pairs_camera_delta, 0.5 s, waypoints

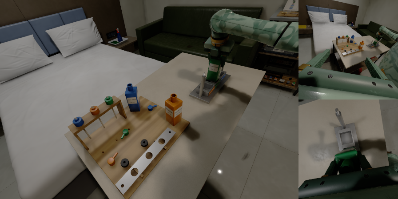R 341 -186 684, 30 55 78, 73 39 -56, 52. L -8 217 -111, -21 -33 92, 97 -21 15, 110. Base. Camera 509, -12 -73 -67

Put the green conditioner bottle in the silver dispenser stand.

R: position x=+1 y=+4 z=+5 rotation rx=+0.2 ry=+0.0 rz=+0.0 grip=-6 | L: position x=+0 y=+0 z=+0 | base forward=+0 left=+0 turn_left=+0.0
